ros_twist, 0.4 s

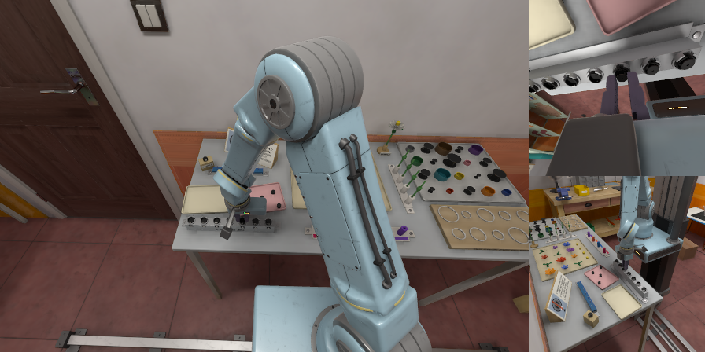R 366 268 69, 1 2 -100, -1 -100 -2, 14. Base. Camera 16 186 698, 63 1 -77, 2 -100 0

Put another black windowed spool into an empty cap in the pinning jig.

twist: {linear: {x: 0.000, y: 0.001, z: -0.010}, angular: {x: 0.00, y: 0.00, z: 0.00}}
gripper: {position: 0.017}
cmd_vel: {linear: {x: 0.000, y: 0.000}, angular: {z: 0.000}}
